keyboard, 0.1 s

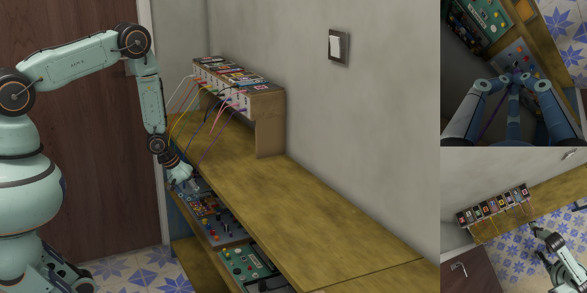R -128 815 1568, 44 89 9, -63 24 74, 1, tips 0 -8 148, 7 3 147, -8 5 148. Base. Camera 1460, -2 37 93, 100 5 0

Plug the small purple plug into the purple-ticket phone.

> a1 r1 x1 thumb 0 3 -2 index -4 -2 -2 middle 3 -2 -2
